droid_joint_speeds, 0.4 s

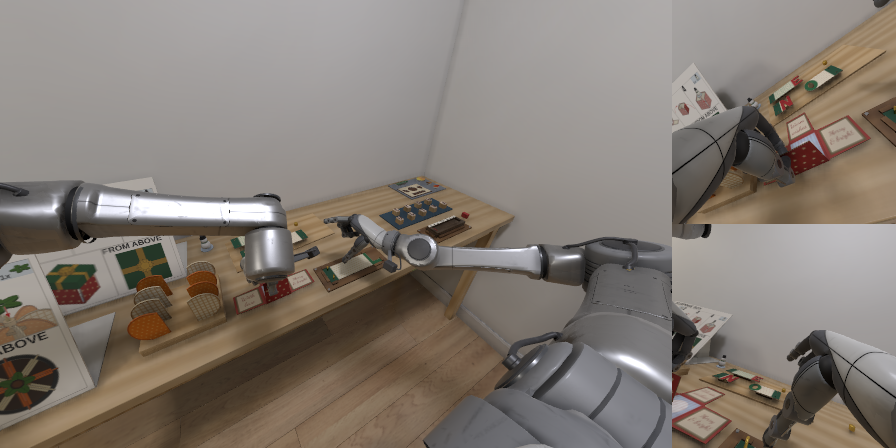R joints 5 83 -29 120 -61 -16 153, 565 -296 115, 59 48 -64, 72 4 69, 74, tips 9 -10 133, 16 112 134, 7 47 80, -11 44 71. L joints 103 23 -89 101 -117 85 -69, 542 -88 63, 5 1 -100, -99 -15 -5, 0, tips 19 -45 122, 20 -57 123, 7 -48 68, -11 -46 61. Torso joints 555. Base. Camera 132 -47 512, 72 -41 -56, -50 -87 0

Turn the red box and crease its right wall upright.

[0.15, -0.02, -0.35, 0.20, 0.26, -0.30, -0.38, 0.29, 0.000, 0.000, 0.000, 0.000, 0.000, 0.000, 0.000, 0.000, 0.000, 0.000, 0.000, 0.000, 0.09, 0.35, 0.11, 0.22, 0.01, -0.37, -0.60, 1.00, 0.000, 0.000, 0.000, 0.000, 0.000, 0.000, 0.000, 0.000, 0.000, 0.000, 0.000, 0.000, 0.003, 0.000, 0.000, 0.000]
